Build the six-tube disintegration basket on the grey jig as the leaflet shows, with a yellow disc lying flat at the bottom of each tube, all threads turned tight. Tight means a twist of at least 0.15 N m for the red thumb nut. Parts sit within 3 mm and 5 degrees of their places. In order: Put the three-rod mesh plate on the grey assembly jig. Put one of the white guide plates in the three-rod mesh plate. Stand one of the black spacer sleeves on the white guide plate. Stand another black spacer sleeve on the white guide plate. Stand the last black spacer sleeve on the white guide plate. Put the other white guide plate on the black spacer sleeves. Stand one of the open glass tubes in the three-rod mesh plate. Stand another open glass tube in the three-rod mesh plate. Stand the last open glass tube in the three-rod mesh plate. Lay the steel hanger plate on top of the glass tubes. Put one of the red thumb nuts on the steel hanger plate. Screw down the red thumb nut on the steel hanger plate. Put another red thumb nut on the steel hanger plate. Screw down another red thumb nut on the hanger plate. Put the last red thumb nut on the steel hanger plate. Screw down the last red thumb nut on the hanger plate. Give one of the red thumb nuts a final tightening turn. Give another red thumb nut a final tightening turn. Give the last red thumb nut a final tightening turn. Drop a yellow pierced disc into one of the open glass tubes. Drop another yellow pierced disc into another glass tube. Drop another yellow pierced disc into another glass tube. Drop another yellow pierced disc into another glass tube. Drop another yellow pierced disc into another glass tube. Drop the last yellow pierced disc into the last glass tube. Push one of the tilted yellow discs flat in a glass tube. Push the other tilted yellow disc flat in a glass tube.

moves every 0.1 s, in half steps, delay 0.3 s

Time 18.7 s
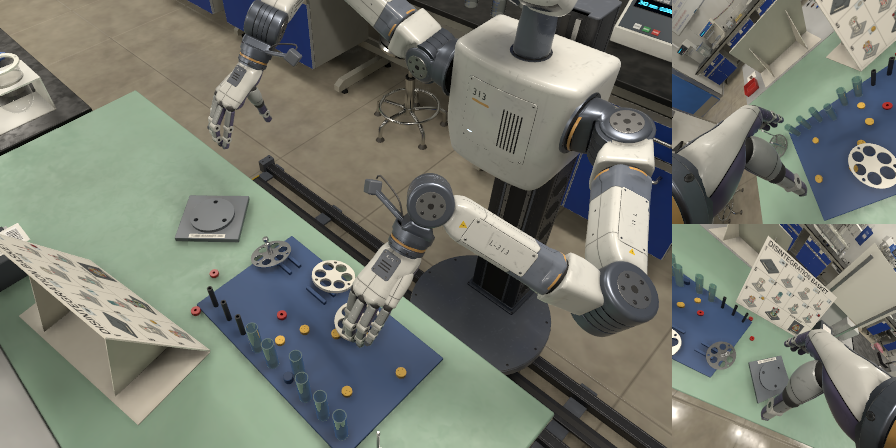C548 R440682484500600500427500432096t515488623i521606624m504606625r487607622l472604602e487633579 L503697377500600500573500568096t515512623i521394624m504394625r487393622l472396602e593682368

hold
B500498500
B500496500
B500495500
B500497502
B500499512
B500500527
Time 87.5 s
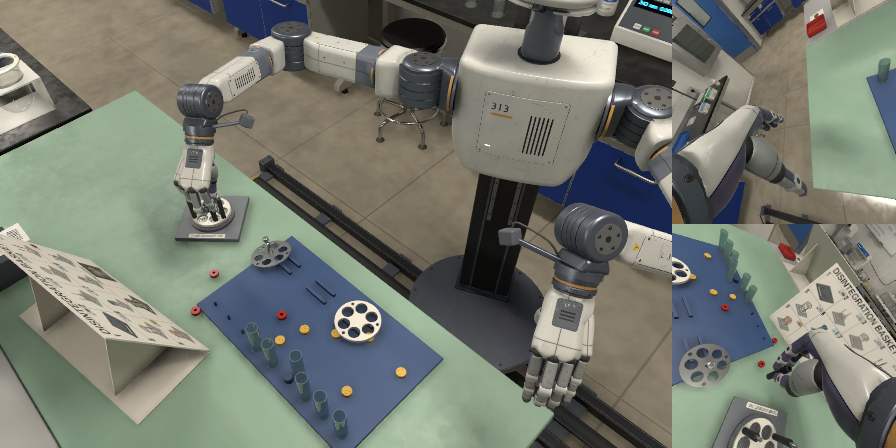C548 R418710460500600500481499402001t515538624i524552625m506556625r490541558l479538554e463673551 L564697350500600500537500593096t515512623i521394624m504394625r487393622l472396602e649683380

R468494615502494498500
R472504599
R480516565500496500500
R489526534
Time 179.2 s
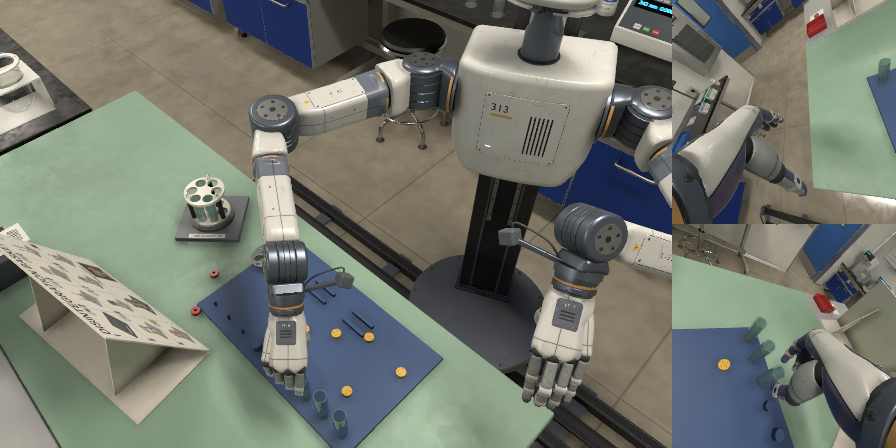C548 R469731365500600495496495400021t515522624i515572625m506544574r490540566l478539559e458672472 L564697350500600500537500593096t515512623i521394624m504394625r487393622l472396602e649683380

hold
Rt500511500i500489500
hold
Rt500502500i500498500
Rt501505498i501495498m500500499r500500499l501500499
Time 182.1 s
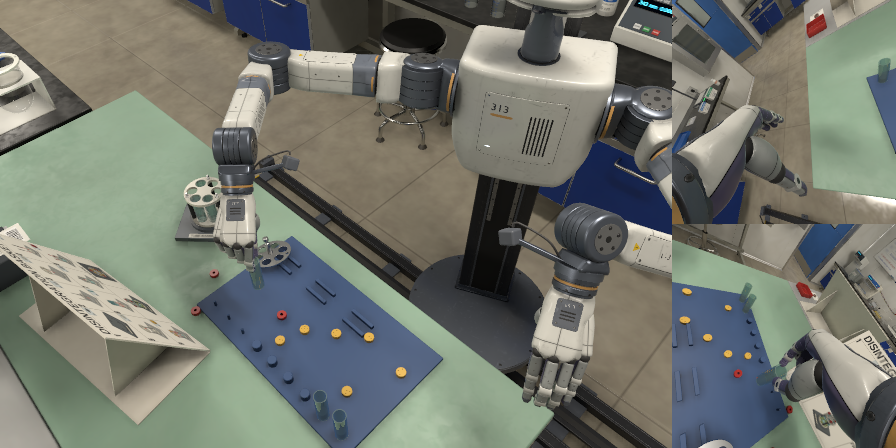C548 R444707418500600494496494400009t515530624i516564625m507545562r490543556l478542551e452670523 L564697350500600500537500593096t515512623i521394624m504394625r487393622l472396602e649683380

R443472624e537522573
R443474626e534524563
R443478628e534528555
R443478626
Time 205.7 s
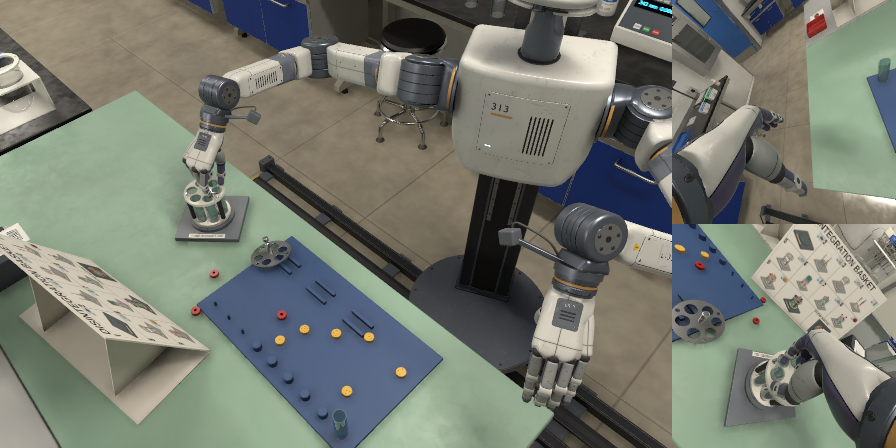C548 R414724485498600497454497411019t515523624i516570625m506545565r490542557l478540552e479691567 L564697350500600500537500593096t515512623i521394624m504394625r487393622l472396602e649683380

Rr500500504l501499504
Rt500501500
Rr500500501l500500501
Rt500502500
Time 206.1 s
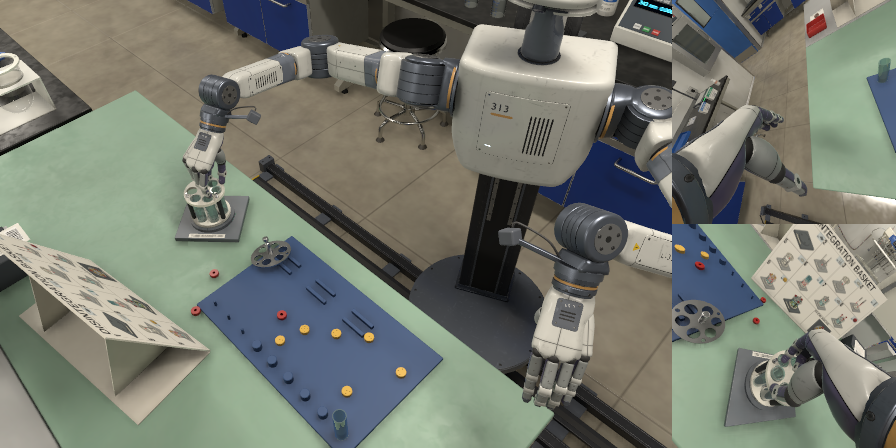C548 R414724485498600497454497411023t515519624i516572625m506543573r490540565l479539558e479691567 L564697350500600500537500593096t515512623i521394624m504394625r487393622l472396602e649683380

R500498500
R498486496t500502500
R496474492
R491478480
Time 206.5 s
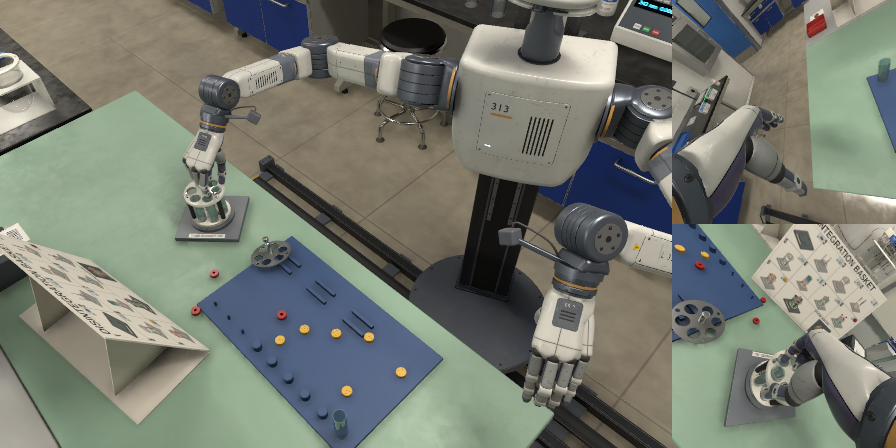C548 R414724485498600497454497411022t515521624i516572625m506543574r490540566l479539560e479691567 L564697350500600500537500593096t515512623i521394624m504394625r487393622l472396602e649683380

R487492470
R487512474
R493524486
R500522496
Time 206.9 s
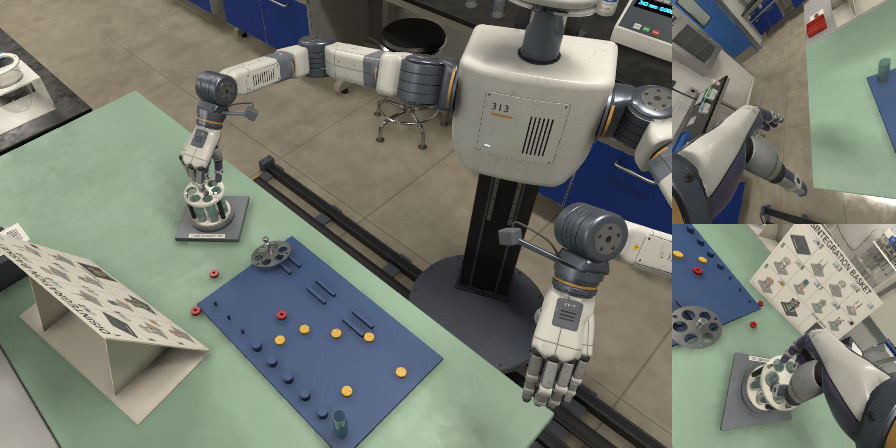C548 R413720483498600497454497411020t515522624i516572625m506543574r490540566l478539560e477689566 L564697350500600500537500593096t515512623i521394624m504394625r487393622l472396602e649683380

hold
hold
R500500500
hold
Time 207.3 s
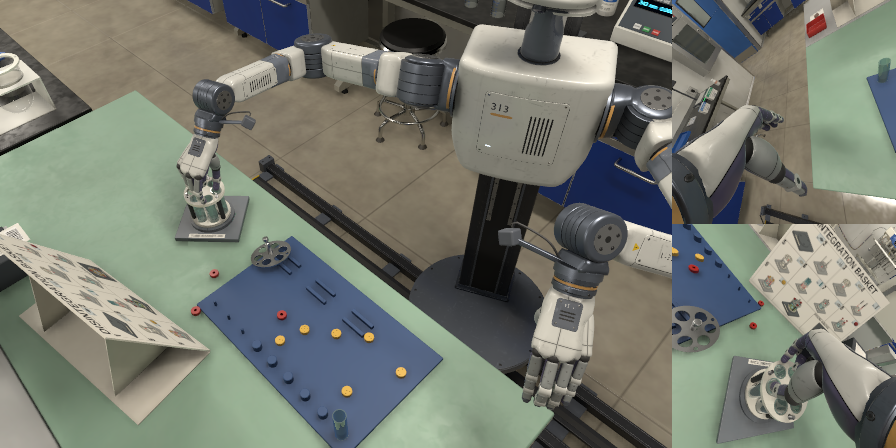C548 R412724480498600498454497411020t515522624i516572625m506543574r490540566l479539560e475688564 L564697350500600500537500593096t515512623i521394624m504394625r487393622l472396602e649683380

hold
R502500502
R504500502
R506500502
R504500502e504510502
R502500502t500499500
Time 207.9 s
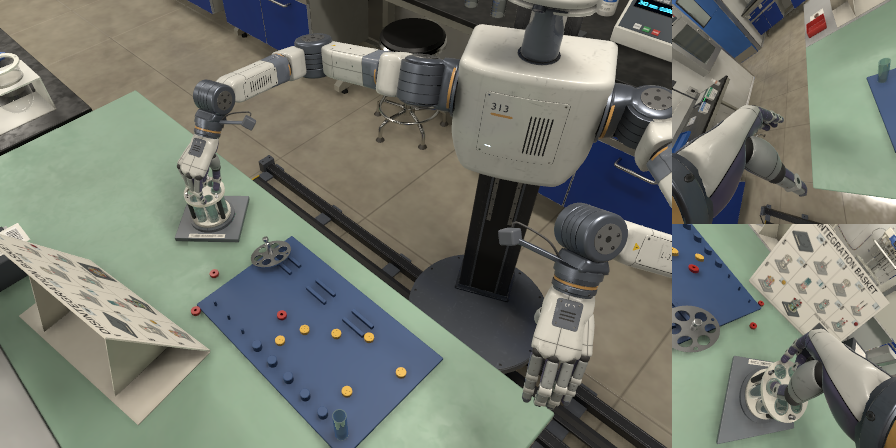C548 R412724480498600497454497411020t515522624i516572625m506543574r490540566l479539560e475688564 L564697350500600500537500593096t515512623i521394624m504394625r487393622l472396602e649683380

R502500502
R502500502500500498500
R502500502
R502500502
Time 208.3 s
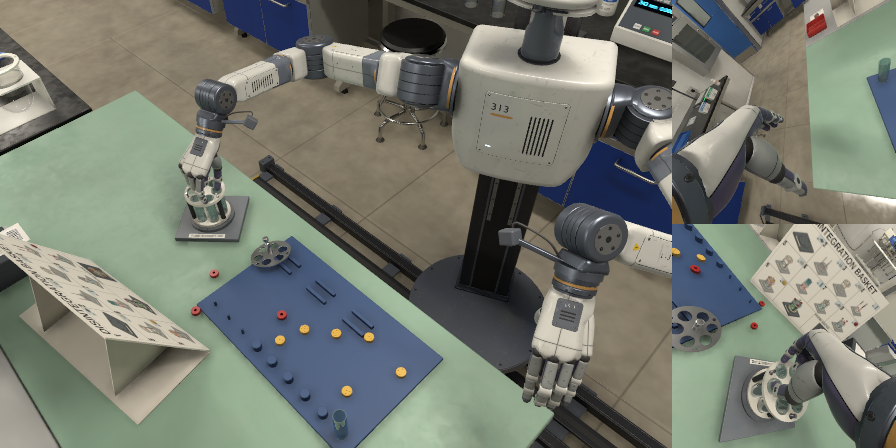C548 R412724481498600497454497411020t515523624i516572625m506543574r490540566l479539560e476689565 L564697350500600500537500593096t515512623i521394624m504394625r487393622l472396602e649683380

Rt501497500
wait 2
R502502502
Rt501496501
hold
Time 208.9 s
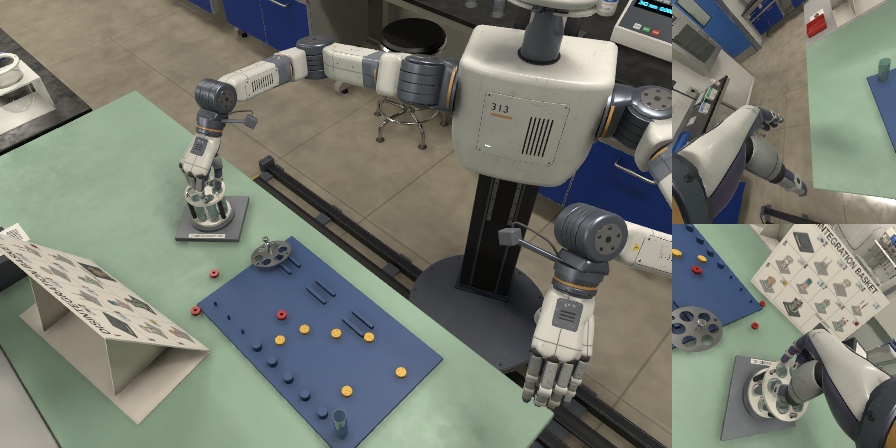C548 R413724481499600497454497411019t515523624i516572625m506543574r490540566l479539560e476689565 L564697350500600500537500593096t515512623i521394624m504394625r487393622l472396602e649683380

R502500500
Rt501496501
hold
hold
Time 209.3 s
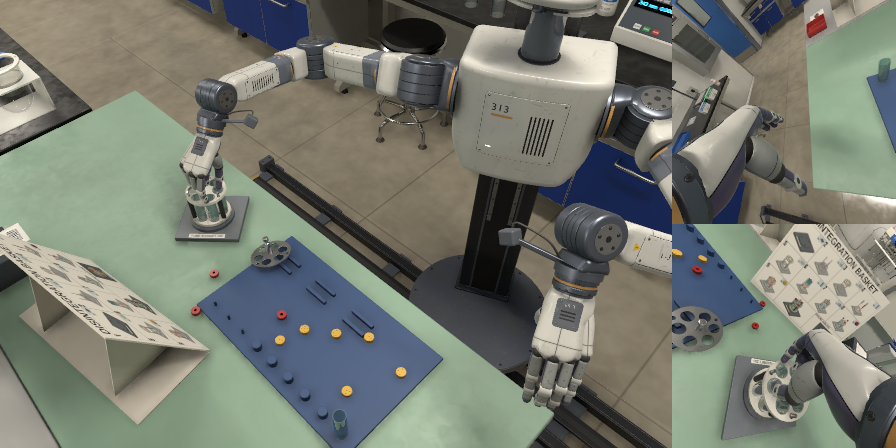C548 R413724481499600497454497411020t515522624i516572625m506543574r490540566l479539560e476689565 L564697350500600500537500593096t515512623i521394624m504394625r487393622l472396602e649683380

R494492498
R490484498
R494480504
R503480516t500501500
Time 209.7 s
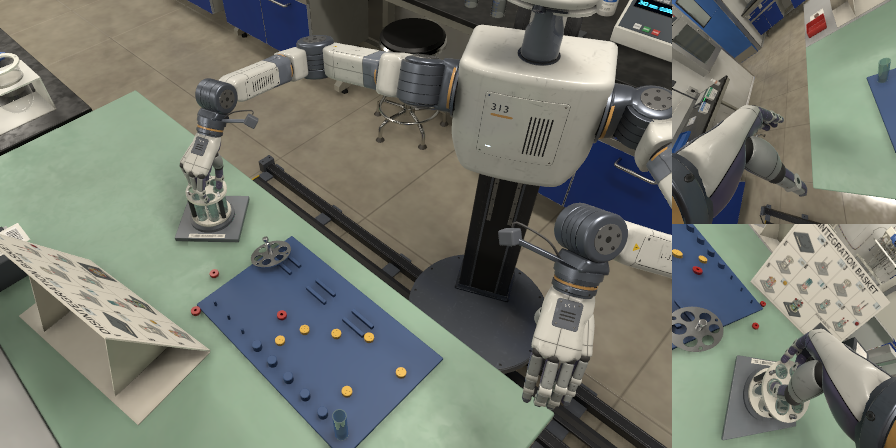C548 R413724481499600497454497411021t515521625i516572625m506543574r490540566l479539560e476689565 L564697350500600500537500593096t515512623i521394624m504394625r487393622l472396602e649683380

R511486526500500502500
R513492528t499502499
R509498518
hold
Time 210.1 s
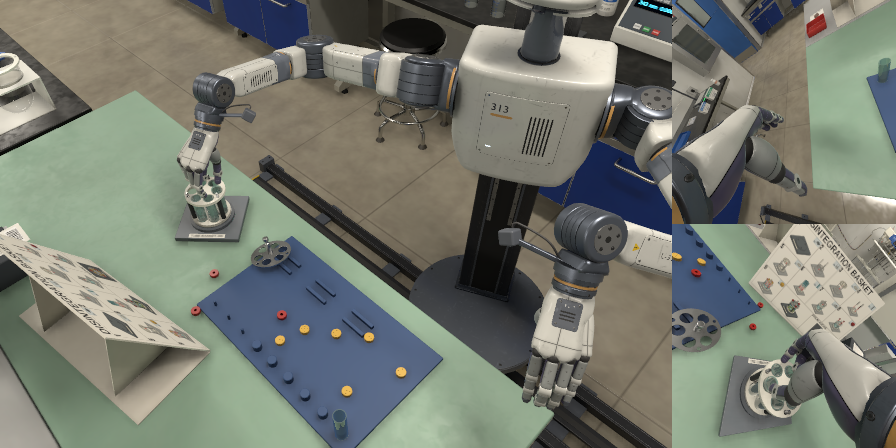C548 R413720483499600497454497411023t516520625i516572625m506543574r490540566l479539560e476689565 L564697350500600500537500593096t515512623i521394624m504394625r487393622l472396602e649683380

hold
hold
hold
R496500490
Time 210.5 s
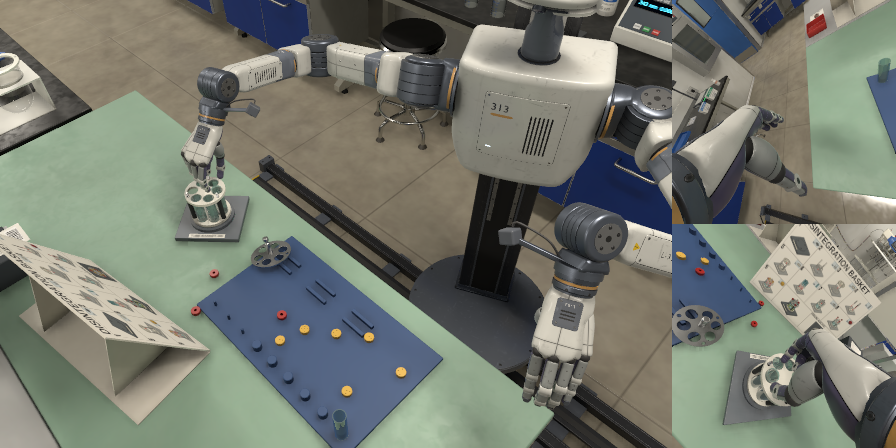C548 R414720486498600497454497411021t515521624i516572625m506543574r490540566l479539560e479690567 L564697350500600500537500593096t515512623i521394624m504394625r487393622l472396602e649683380

R489502480
R487508472
R489514476
R493520484
R498520496e500508498
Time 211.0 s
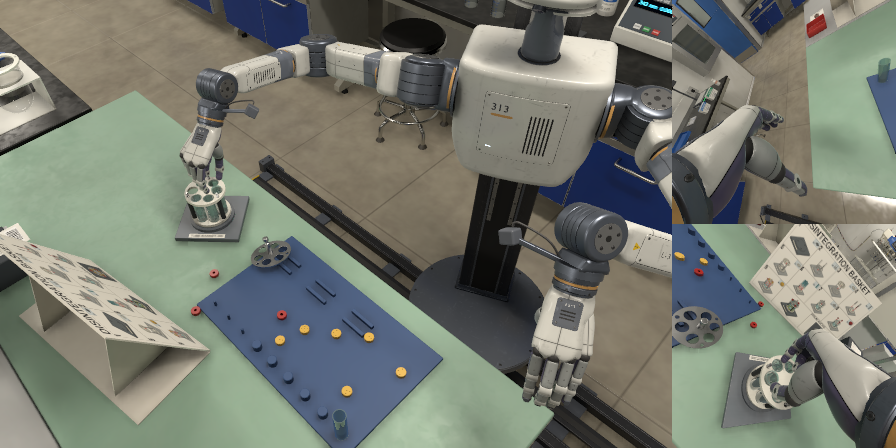C548 R413720484498600497454497411021t515521624i516572625m506543574r490540566l479539560e477689566 L564697350500600500537500593096t515512623i521394624m504394625r487393622l472396602e649683380

R502514500
hold
hold
hold
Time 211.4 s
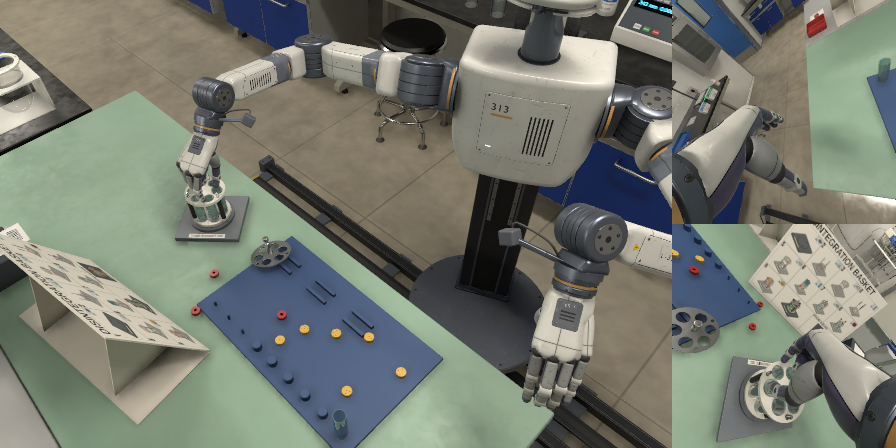C548 R412723481498600498454497411021t515521624i516572625m506543574r490540566l479539560e475688564 L564697350500600500537500593096t515512623i521394624m504394625r487393622l472396602e649683380

R502502502
R504502502
R504502504
R504500502
R504500502
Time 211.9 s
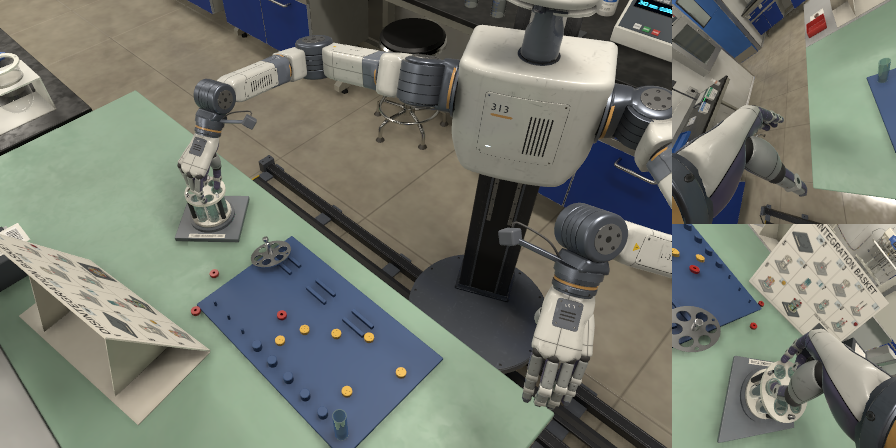C548 R412724481498600497454497411021t515521624i516572625m506543574r490540566l479539560e476689564 L564697350500600500537500593096t515512623i521394624m504394625r487393622l472396602e649683380

Rt501499501
R502500502
R502500502t502498501
hold
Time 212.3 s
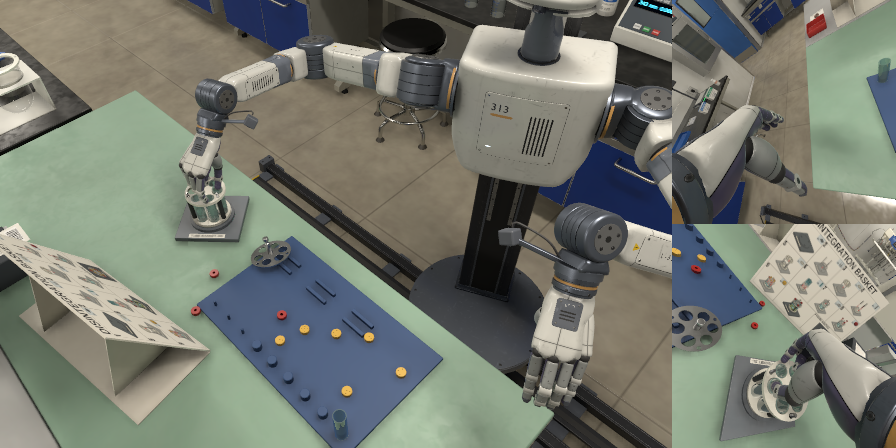C548 R413724481498600497454497411020t514523624i516572625m506543574r490540566l479539560e476689565 L564697350500600500537500593096t515512623i521394624m504394625r487393622l472396602e649683380

hold
R502500500t502496500
hold
R504500502
Rt502497501
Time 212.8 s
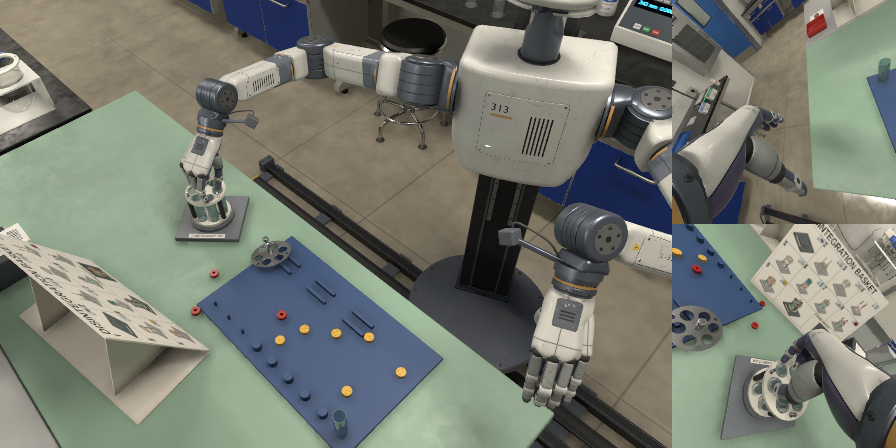C548 R413724481498600497454497411019t514524624i516572625m506543574r490540566l479539560e477689565 L564697350500600500537500593096t515512623i521394624m504394625r487393622l472396602e649683380

Rt502497501
Rt502497501
R500502500
hold
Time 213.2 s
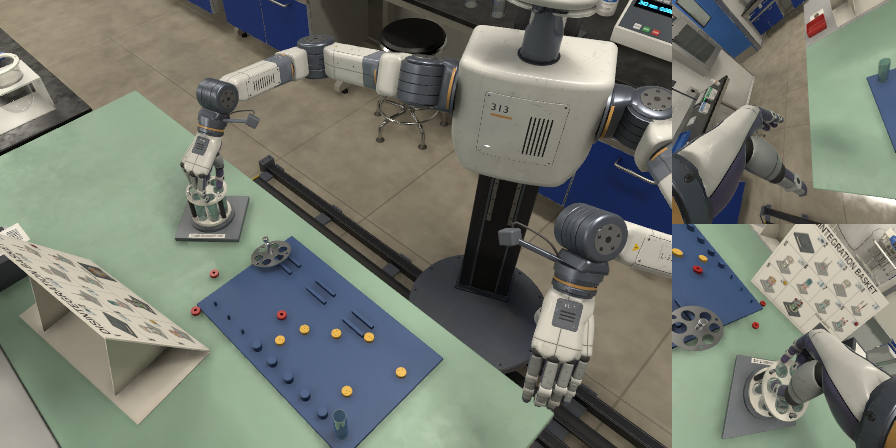C548 R413724481498600497454497411020t515522624i516572625m506543574r490540566l479539560e477690566 L564697350500600500537500593096t515512623i521394624m504394625r487393622l472396602e649683380

Rt501497500
R498496498i499500500
R492488496
R492482500
R498480510
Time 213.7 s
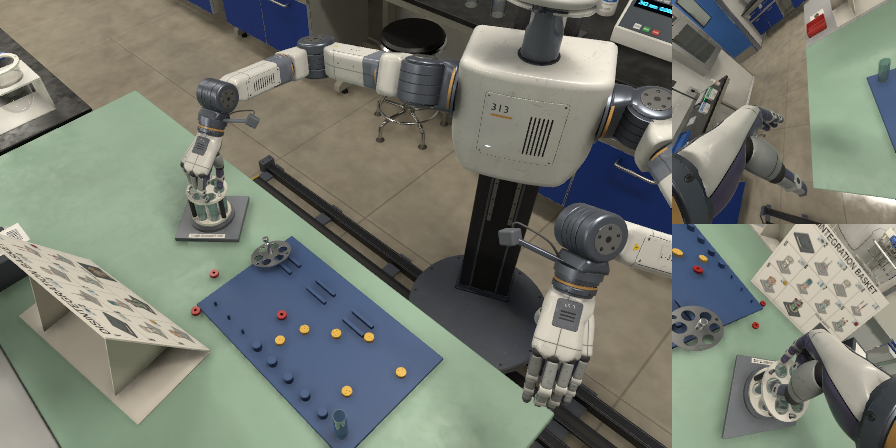C548 R413724481498600497454497411021t516522625i516572625m506543574r490540566l479539560e477689565 L564697350500600500537500593096t515512623i521394624m504394625r487393622l472396602e649683380

R507484522t499501500
R511488528t499502500
R511494524
hold
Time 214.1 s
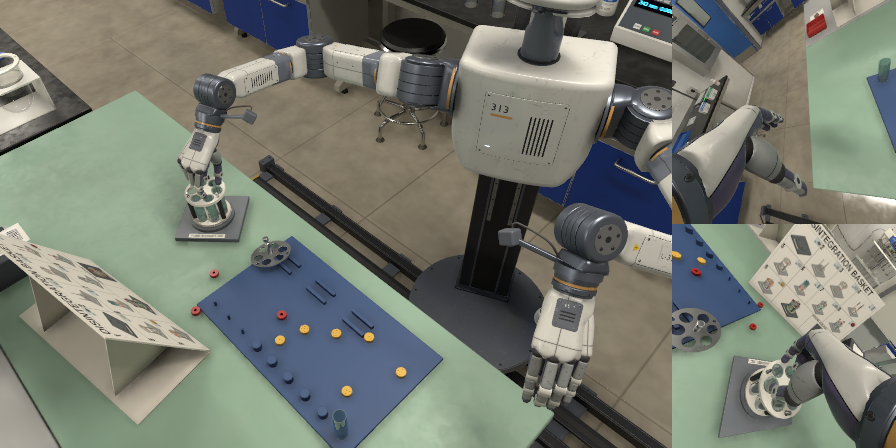C548 R413720482498600497454497411023t516519625i515572625m506543574r490540566l479539560e476689565 L564697350500600500537500593096t515512623i521394624m504394625r487393622l472396602e649683380

hold
hold
R494502488
R489506478
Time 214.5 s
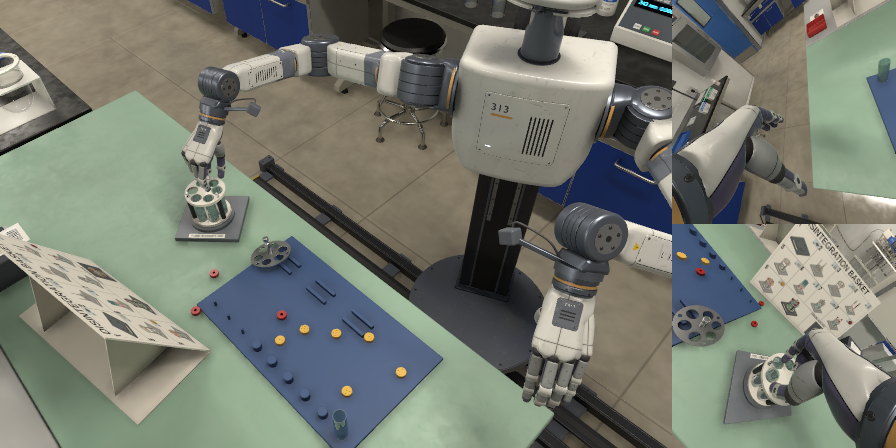C548 R414719486498600497454497411022t515521625i515572625m506543574r490540566l479539560e479690568 L564697350500600500537500593096t515512623i521394624m504394625r487393622l472396602e649683380

R485510473e481496483
R487514474e483500483
R491518484
R498522494
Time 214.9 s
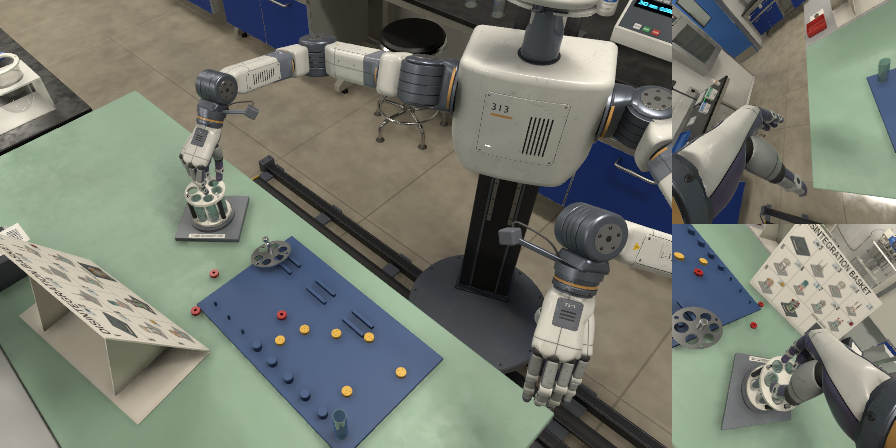C548 R413720483498600497454497411021t515521625i515572625m506543574r490540566l479539560e477689566 L564697350500600500537500593096t515512623i521394624m504394625r487393622l472396602e649683380

hold
R502508502
hold
hold
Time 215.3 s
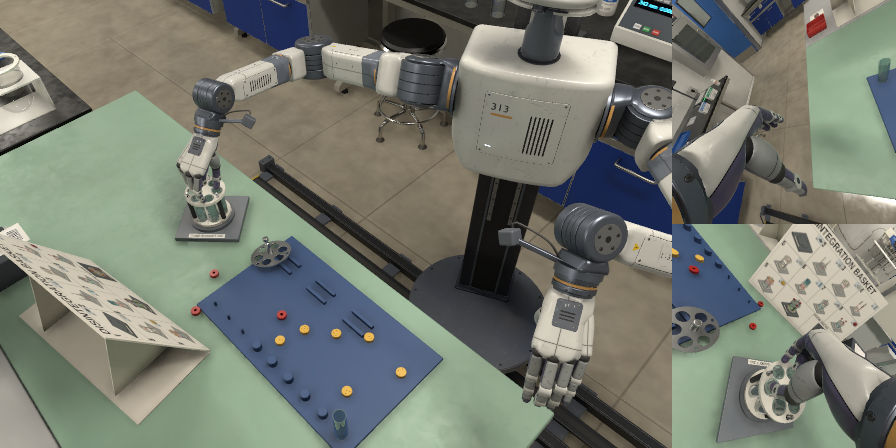C548 R412724480498600497454497411021t515521625i515572625m506543574r490540566l479539560e475689564 L564697350500600500537500593096t515512623i521394624m504394625r487393622l472396602e649683380

hold
hold
R502498502
R502498504
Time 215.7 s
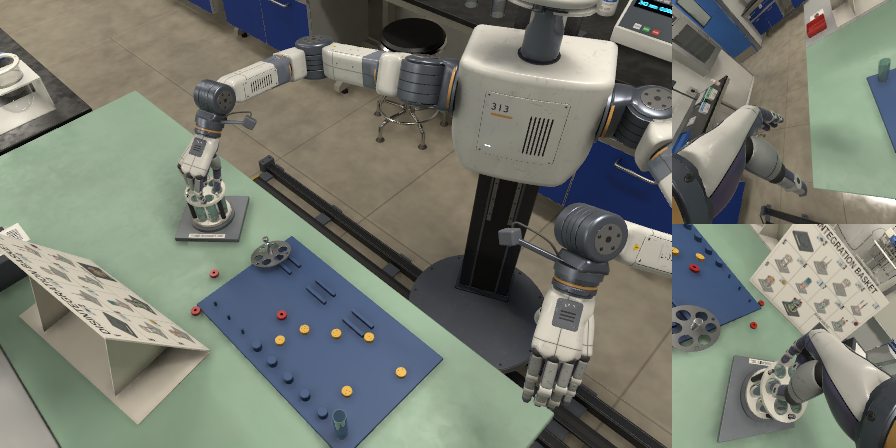C548 R412724481498600497454497411021t515521625i515572625m506543574r490540566l479539560e476689564 L564697350500600500537500593096t515512623i521394624m504394625r487393622l472396602e649683380

R504500504
R504500504
hold
Rt500499500
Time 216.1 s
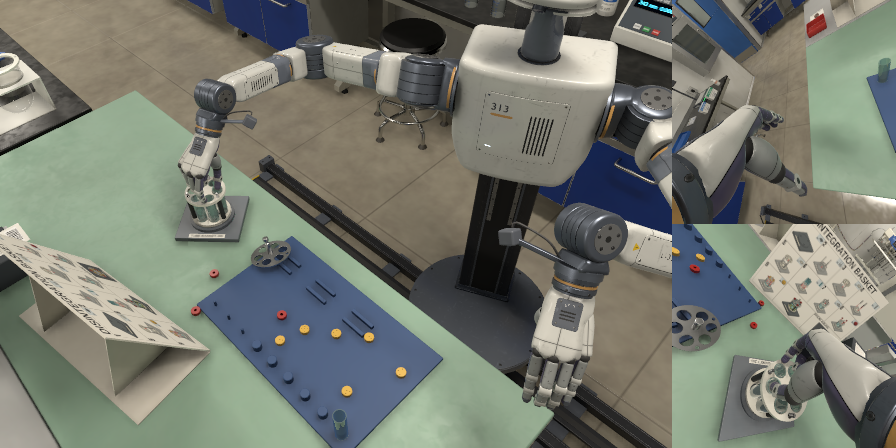C548 R412724481498600497454497411021t515522625i515572625m506543574r490540566l479539560e476689565 L564697350500600500537500593096t515512623i521394624m504394625r487393622l472396602e649683380

R500500502
hold
R502500502
R502502502t500498500
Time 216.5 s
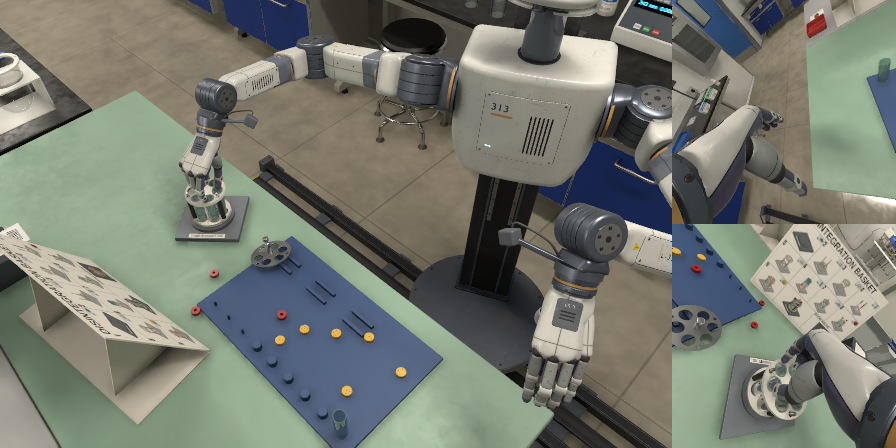C548 R412724481498600497454497411020t515523624i515572625m506543574r490540566l478539560e476689565 L564697350500600500537500593096t515512623i521394624m504394625r487393622l472396602e649683380

hold
R502500504t500497500
hold
Rt500496500
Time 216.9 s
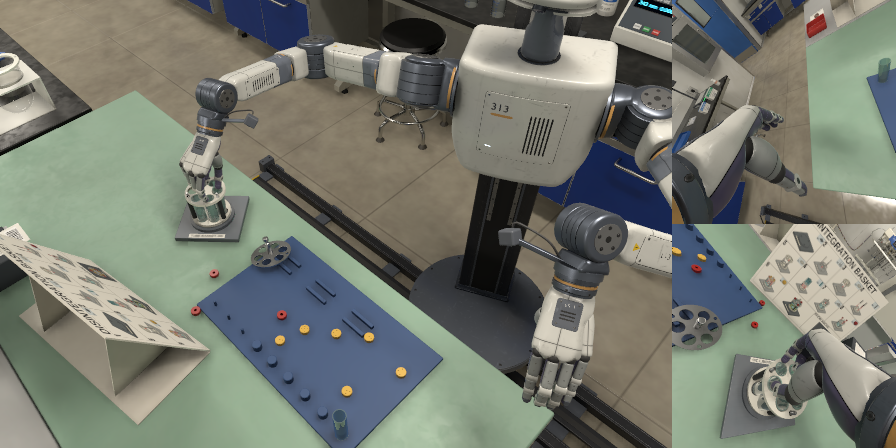C548 R413724482498600497454497411019t515524624i515572625m506543574r490540566l479539560e477689565 L564697350500600500537500593096t515512623i521394624m504394625r487393622l472396602e649683380

Rt500495501
hold
Rt500495501
Rt500495501
hold
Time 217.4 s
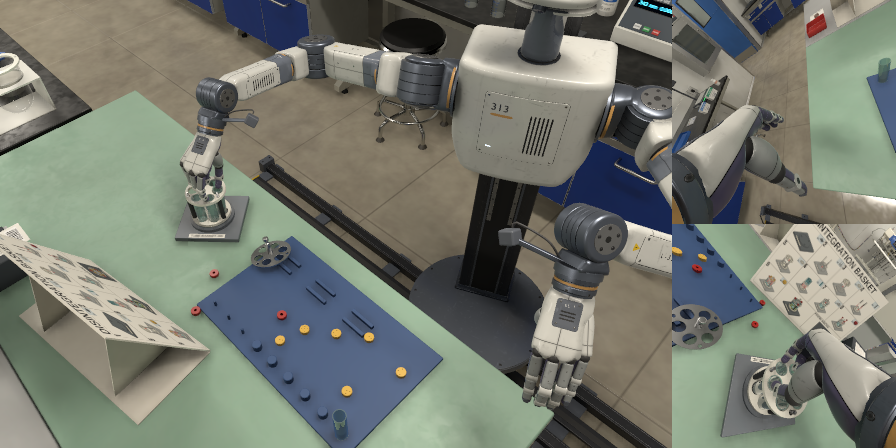C548 R413724482498600497454497411019t515524624i515572625m506543574r490540566l479539560e477689566 L564697350500600500537500593096t515512623i521394624m504394625r487393622l472396602e649683380

R498498498t500495500
R494490494
R494482496
R500478508
